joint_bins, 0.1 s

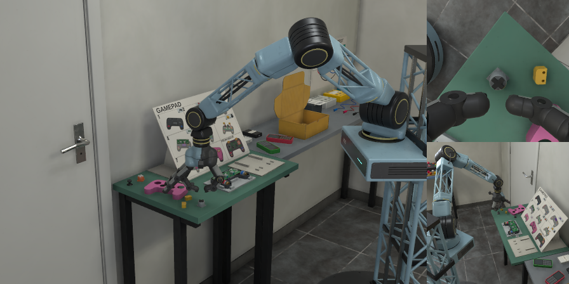R joints -43 54 -50 105 55 50 -31, 712 75 858, 0 0 -100, 100 -7 0, 16, tips 0 -21 158, 30 125 157, 0 19 160, -30 125 157. Torso joints 504. Camera 719 1862 1683, -3 -94 -34, -100 3 1

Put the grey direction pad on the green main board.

128 128 128 128 128 128 126 28 128 128 128 128 128 128 128 128 128 128 128 128 128
